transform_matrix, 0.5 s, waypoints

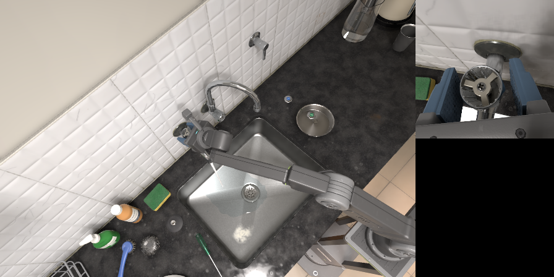R 692 242 1089, 78 24 -57, 29 -96 0, 52. Camera 290 356 1914, 37 -17 -91, -67 -73 -14
matrix: 0.548 0.295 0.783 0.692 0.169 -0.956 0.241 0.242 0.819 0.000 -0.574 1.089; gripper: 0.052

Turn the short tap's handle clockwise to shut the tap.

matrix: 0.424 0.675 0.604 0.691 0.389 -0.738 0.551 0.244 0.818 0.002 -0.576 1.089
